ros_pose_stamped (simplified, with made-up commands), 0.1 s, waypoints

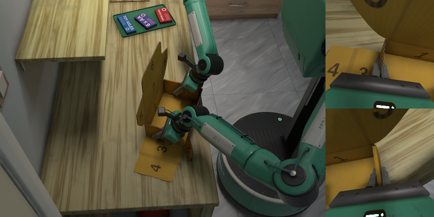R 547 4 31, 51 -21 -83, -38 -93 0, 13. L 647 205 18, 60 -22 -77, -35 -94 0, 2. Base. Camera 686 908 1048, -5 -63 -78, -100 8 0
right_pose: {position: {x: 0.5473, y: 0.0041, z: 0.0306}, orientation: {x: 0.939, y: -0.184, z: 0.284, w: 0.055}}
right_gripper: {position: 0.0126}
left_pose: {position: {x: 0.6466, y: 0.2048, z: 0.0181}, orientation: {x: 0.925, y: -0.169, z: 0.336, w: 0.060}}
left_gripper: {position: 0.0021}
base: {forward: 0.0000, left: 0.0000, turn_left: 0.000}

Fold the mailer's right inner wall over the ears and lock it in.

right_pose: {position: {x: 0.5459, y: 0.0033, z: 0.0290}, orientation: {x: 0.938, y: -0.186, z: 0.286, w: 0.057}}
right_gripper: {position: 0.0096}
left_pose: {position: {x: 0.6465, y: 0.2047, z: 0.0147}, orientation: {x: 0.923, y: -0.172, z: 0.338, w: 0.062}}
left_gripper: {position: 0.0003}
base: {forward: 0.0001, left: 0.0001, turn_left: 0.000}
